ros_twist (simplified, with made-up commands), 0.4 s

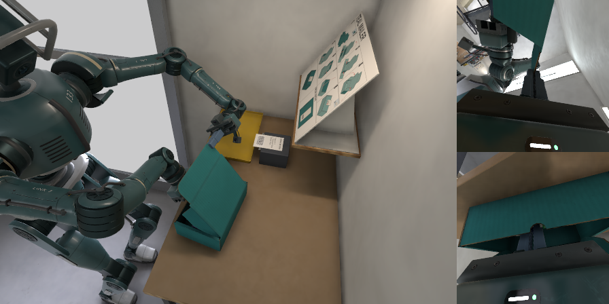R 479 23 852, 58 -12 -81, 19 98 0, 5. L 493 133 1028, -20 -98 2, 75 -14 65, 2. Base. Camera 677 -464 1637, -15 68 -72, 98 21 0

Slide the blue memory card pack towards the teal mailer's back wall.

right_twist: {linear: {x: 0.018, y: 0.002, z: 0.021}, angular: {x: 0.00, y: 0.00, z: 0.00}}
right_gripper: {position: 0.005}
left_twist: {linear: {x: 0.000, y: 0.000, z: 0.000}, angular: {x: 0.00, y: 0.00, z: 0.00}}
left_gripper: {position: 0.003}
cmd_vel: {linear: {x: 0.000, y: 0.000}, angular: {z: 0.000}}
